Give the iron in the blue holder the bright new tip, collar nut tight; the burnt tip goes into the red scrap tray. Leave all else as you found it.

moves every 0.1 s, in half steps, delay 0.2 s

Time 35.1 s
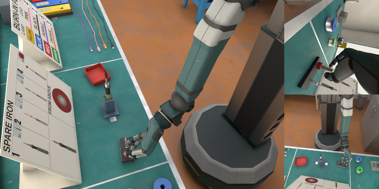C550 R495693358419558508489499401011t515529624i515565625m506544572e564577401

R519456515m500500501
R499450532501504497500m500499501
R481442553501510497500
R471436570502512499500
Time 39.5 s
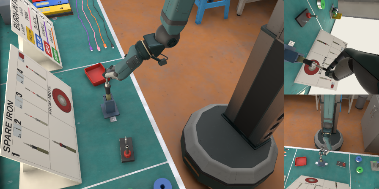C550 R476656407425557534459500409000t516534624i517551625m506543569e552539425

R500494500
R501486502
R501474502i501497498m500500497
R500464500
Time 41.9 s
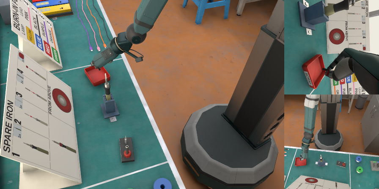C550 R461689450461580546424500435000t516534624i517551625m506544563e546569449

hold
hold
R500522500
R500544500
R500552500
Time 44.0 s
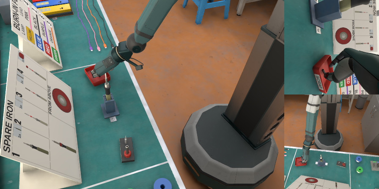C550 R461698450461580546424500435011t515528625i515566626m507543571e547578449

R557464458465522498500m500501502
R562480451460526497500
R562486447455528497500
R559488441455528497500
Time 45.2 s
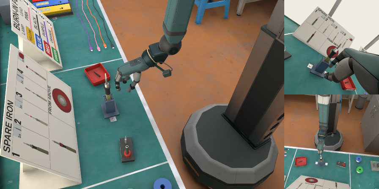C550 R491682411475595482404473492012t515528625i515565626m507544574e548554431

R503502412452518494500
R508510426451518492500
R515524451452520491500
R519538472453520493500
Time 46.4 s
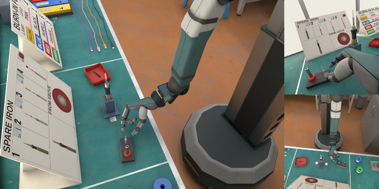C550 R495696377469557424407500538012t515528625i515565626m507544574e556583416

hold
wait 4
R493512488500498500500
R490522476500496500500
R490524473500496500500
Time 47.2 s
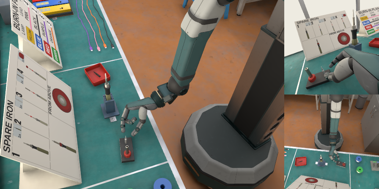C550 R495697376470557424407500537012t515528625i515565626m507544574e557584416

R491520478
R493512488500498500500
R498502496t500501500i500497500
Rt500505499i501493499m500500499
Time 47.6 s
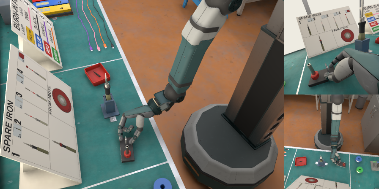C550 R493702371471557423406500535012t515528625i515565626m507544574e559590415

R500498500t500503500i500497500m499500500
Rt500505499i501495499m500500499
Rt500503500i501495500m500500501
Rt500504500
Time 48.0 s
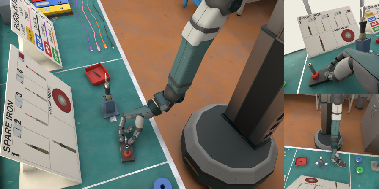C550 R493701371471557423406500535006t515531624i515561626m506544574e560590415

Ri500496500
Rt499504500i500495500
Rt499504500i500495500
Rt500501500i501497500
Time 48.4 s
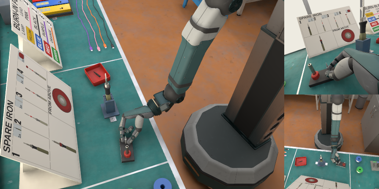C550 R493701371471557423406500535000t516535624i516556626m506544575e560590415

Rt501504499i501495498m500500498
Rt501507497i501492496m500500497
R500500500t501509497i501494497
Ri501495497m500500497
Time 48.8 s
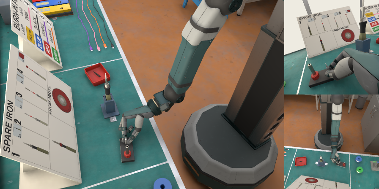C550 R493701371471557423406500535000t515535625i517552626m506544574e559590415

Rt501508498m500500497
Rt501507498m500500497
hold
R500494500m500500497
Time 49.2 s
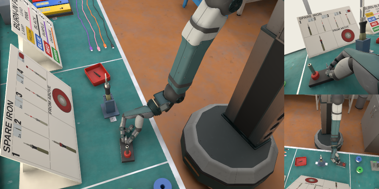C550 R493701371471557423406500535000t515536624i516554625m507544570e559590415

R500488500
R500478500
R498466501m500500497
R500454500
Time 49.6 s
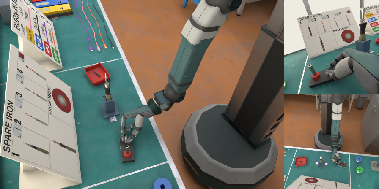C550 R493699371471557423406500535000t515536624i516554625m507544567e559587415

R499442503
R494436519501502502500m500501498
R487434536501506502500
R484432547503508501500
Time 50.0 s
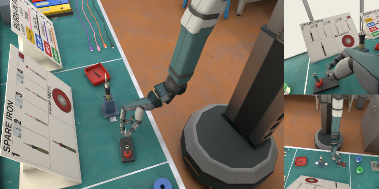C550 R492687373470557424407499536000t515536624i516554625m507544564e555574414

R482428552503508501500
R483426554501510502500
R483426554498510501500
R482426555498512501500
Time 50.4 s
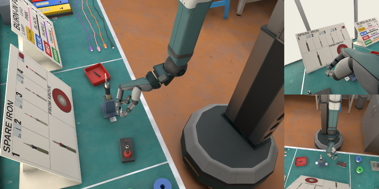C550 R489674383466558426409498541000t515536624i516554625m507545563e552562418

R481430558497512499500
R476436561497514499500
R468444563497514499500
R463456558499512498500
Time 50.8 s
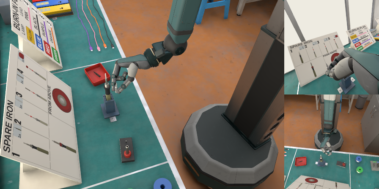C550 R485658395459557429413499549000t515536624i516554625m507545563e550546425

R464472551501510497500
R474492536500508500500
R486508521500504500500
R494510510
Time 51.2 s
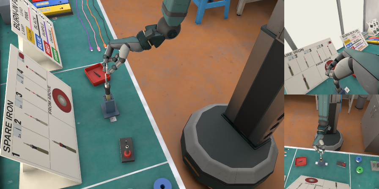C550 R477650407453557433418500557000t515536624i516554625m507545563e550538433

R497504504
hold
hold
R500500500500500500500
hold
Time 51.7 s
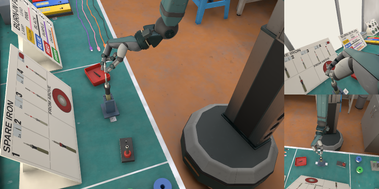C550 R476651409453557433418500558000t515536624i516554625m507545563e549539434

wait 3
R500502500500500496500
R497506499502500490500
R497506499500500491500
R499508498
R500508500500500500500
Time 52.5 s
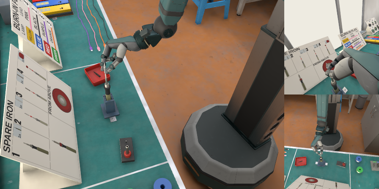C550 R476652408455560433418503558000t515536624i516554625m507545563e549539434

R500510500
R500512500
R500516500
R501518502
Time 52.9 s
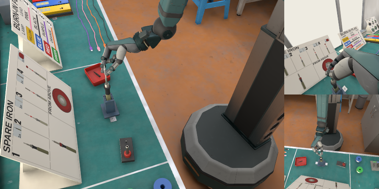C550 R476654408455560433419504558000t515536624i516554625m507545563e549540434

R501518502
R500514500
R500508500t502505498i501496498
R500504500t500502500i500498500
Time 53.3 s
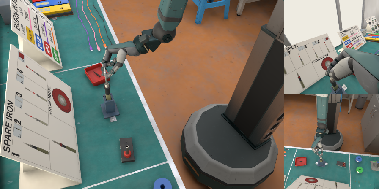C550 R476658408455560433419504558000t515536624i516554625m507545563e548543434

Rt500499500i500501500
R500502500t500496500i500503500
Rt500495500i500505500
Rt500491500i499511500m500498503
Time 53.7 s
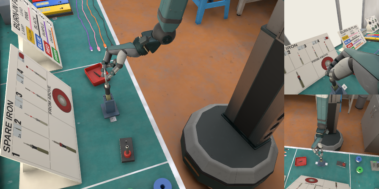C550 R476659408455560433419504558000t516535624i516555625m507545563e548545434

Rt500495500i499509500m500498505
Rm500498506
Rm500500503
Rm500502505
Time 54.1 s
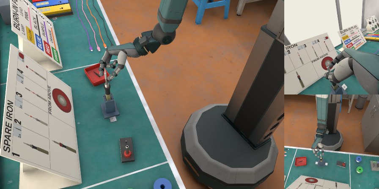C550 R476659408455560433419504558011t516528624i516565625m507543567e548545434

Rm500501504
R502496504m499501504
R512486514
R524476524505500502500m500500502
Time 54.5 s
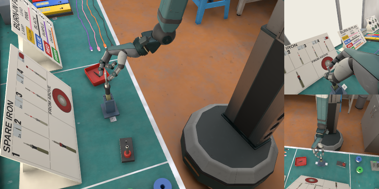C550 R476659408455560433419504558012t516528624i516566625m507544572e548545434

R533478516514492506500
R538490500525484509500
R538502482533476512500
R534508471537472514500
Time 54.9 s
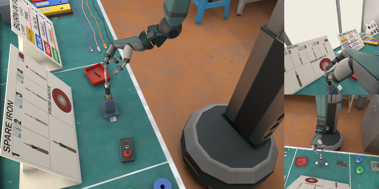C550 R482655412456564437417497555012t516528624i516566625m506544574e549540435

R533514464537470514500
R530516463537470514500
R527516461537470514500
R524518460537470514500
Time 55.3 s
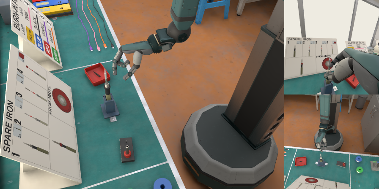C550 R489658407460575448409475533012t516528624i516566625m507544574e550540432

R521522459537470514500
R519522458537470514500
R518522457537470514500
R515524456535470515500
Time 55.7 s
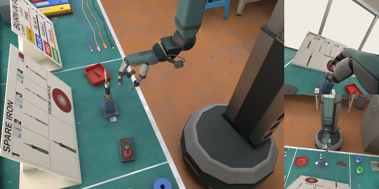C550 R494662399462584462409460503012t516528624i516566625m507544574e551543426

R512528455536470517500
R511530453535470515500
R510530451535470515500
R509530452536470517500
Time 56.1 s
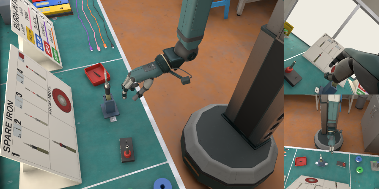C550 R497669389457588479418452467012t516528624i516566625m507544574e553549418

R510530454536470517500
R510530454536470517500
R511528453534470518500
R511528453534470518500
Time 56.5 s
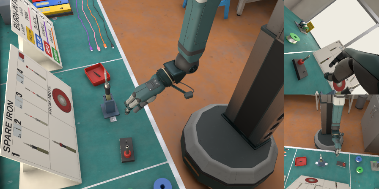C550 R498675381450586492433455441012t516528624i516566625m507544574e554553413

R514526454535470520500
R517524455534470521500
R518522457534472521500
R520520456534470521500
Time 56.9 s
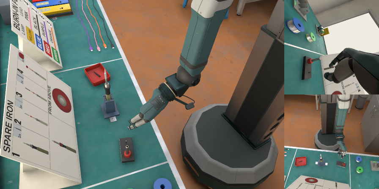C550 R500680372438579502455466418012t516528624i516566625m507544574e558559407

R523516458534470521500
R524512460534470521500
R518514461531472520500
R505518468527476517500
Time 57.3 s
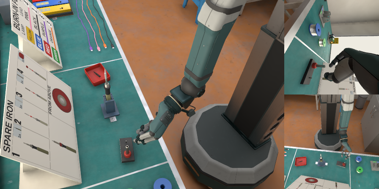C550 R504684363426567505479484404012t516528624i516566625m507544574e562564401

R489522479518486513500
R477524492508496507500
R483514498
hold
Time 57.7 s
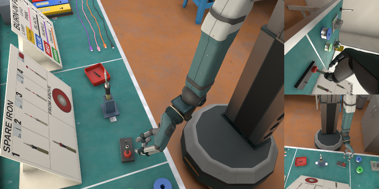C550 R503688357418556505494500400012t516528624i516566625m507544574e564569398

R502500499
hold
hold
hold
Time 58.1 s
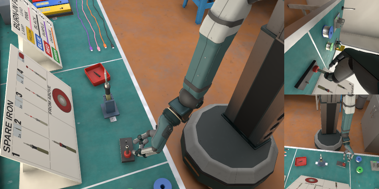C550 R502689357417556505493500400012t516528624i516566625m507544574e564572399

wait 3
R485508501
R471518502500504500500
R470522503
R476518501500502500500
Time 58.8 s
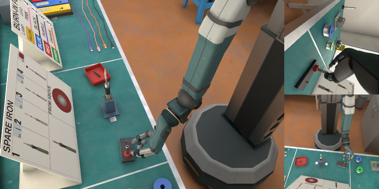C550 R500690357417556506493500400012t516528624i516566625m507544574e564573399

R487510500
Rt500503500i500496500
R500498500i500497499m500500499
Rt500503500i500496500m499500500
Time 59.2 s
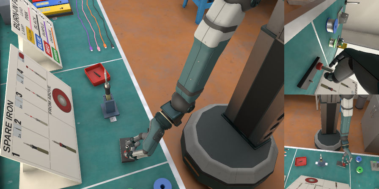C550 R496694358418556508491500400012t516528624i516566625m507544574e564578401

Rt499503500i500496500
Rt499503500
Rt499503500i500496500
Rt500503500i500496500
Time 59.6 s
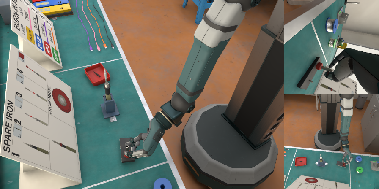C550 R496693357418556507491500400005t515532624i516561625m506544574e564578401

Rt500504500i500496500
Ri500495500
Rt500501500i500498500
Rt501504499i501494498m501500498
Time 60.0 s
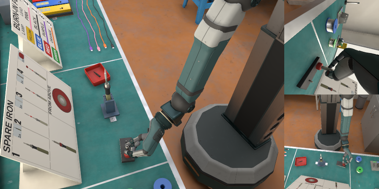C550 R496693357418556507491500400001t515535624i516558626m506544574e564578401

Rt501507498i501493497m501500497
hold
Rt500509497i501492497m500500497
Rm500500497
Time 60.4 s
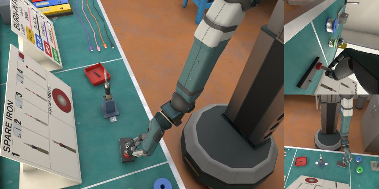C550 R496693357418556507491500400000t515535624i516556625m506544572e564578401

Rm500500497
Rt501508498m500500497
R500498500
R500494500m500500497
R498486501
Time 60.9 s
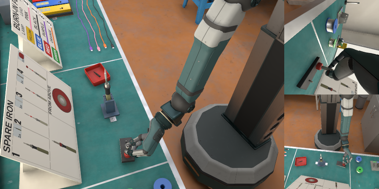C550 R496693357418556507491500400000t515536624i516556625m507544568e564578401

R498474501m500500497
R500462500
R500448500
R497436504i501493498m500501498
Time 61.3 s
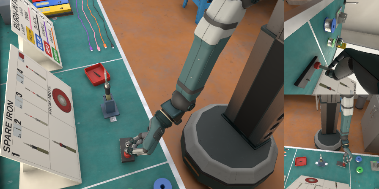C550 R496689357418556507491500400000t515536624i516556625m507544565e563572401

R490432524502504499500
R482436543503508496500
R475434556503510496500
R474432561504512498500
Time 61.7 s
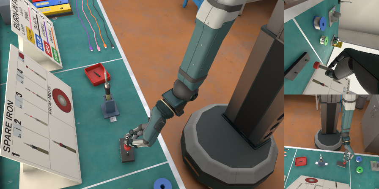C550 R495676361418556509489501401000t515536624i516556625m507545563e561557402

R473430564502512499500
R471430565499514498500
R471432565499514498500
R471432565499514498500
